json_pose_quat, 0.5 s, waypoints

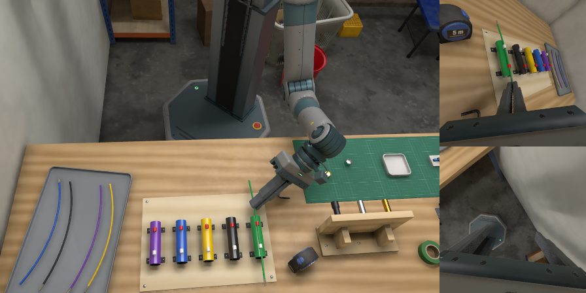R 392 -322 290, 0 0 -100, 0 -100 0, 128. L 538 483 44, 69 -26 -67, 41 -63 66, 4. Camera 932 561 942, -46 -25 -85, -59 81 8
{"right": {"position": [0.392, -0.322, 0.290], "rotation": [0.000, 1.000, -0.001, -0.001], "gripper": 0.128}, "left": {"position": [0.538, 0.483, 0.044], "rotation": [0.272, 0.852, 0.334, 0.298], "gripper": 0.004}}

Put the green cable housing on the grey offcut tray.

{"left": {"position": [0.513, 0.462, 0.044], "gripper": 0.000}}
